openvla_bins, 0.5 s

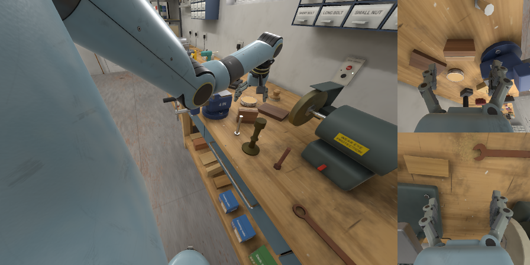R 506 268 141, 0 75 66, -50 -57 65, 104. L 236 -152 625, 6 54 84, -98 -13 15, 104. Camera 438, 0 -75 -66

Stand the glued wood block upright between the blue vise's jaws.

128 128 127 128 128 128 255 140 130 132 131 123 122 255
